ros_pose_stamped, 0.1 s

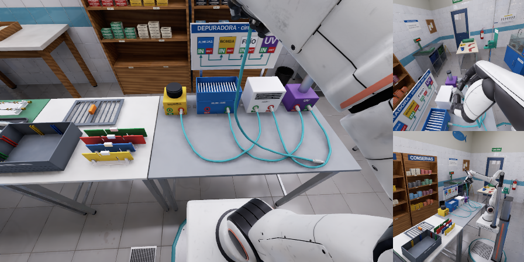R 503 -13 543, 69 -11 -72, -14 -99 2, 3, tips 26 48 155, 26 82 156, 9 64 89, -15 61 80, -31 59 72. Base. Head -2 52. Camera 15 154 688, 62 -2 -79, -3 -100 0
pose: {position: {x: 0.5033, y: -0.0132, z: 0.5425}, orientation: {x: 0.925, y: -0.060, z: 0.374, w: 0.037}}
gripper: {position: 0.0032}
thumb: {thumb_x: 0.0262, thumb_y: 0.0481, thumb_z: 0.1548}
index: {index_x: 0.0257, index_y: 0.0815, index_z: 0.1561}
middle: {middle_x: 0.0093, middle_y: 0.0638, middle_z: 0.0891}
ring: {ring_x: -0.0146, ring_y: 0.0609, ring_z: 0.0796}
little: {little_x: -0.0312, little_y: 0.0594, little_z: 0.0720}
base: {forward: 0.0000, left: 0.0000, turn_left: 0.000}
head: {pan: -0.035, tilt: 0.907}

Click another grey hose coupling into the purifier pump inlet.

pose: {position: {x: 0.5048, y: 0.0284, z: 0.4894}, orientation: {x: 0.938, y: -0.047, z: 0.343, w: 0.026}}
gripper: {position: 0.0000}
thumb: {thumb_x: 0.0271, thumb_y: 0.0600, thumb_z: 0.1498}
index: {index_x: 0.0286, index_y: 0.0698, index_z: 0.1502}
middle: {middle_x: 0.0093, middle_y: 0.0637, middle_z: 0.0892}
ring: {ring_x: -0.0150, ring_y: 0.0613, ring_z: 0.0795}
little: {little_x: -0.0303, little_y: 0.0588, little_z: 0.0727}
head: {pan: -0.033, tilt: 0.908}
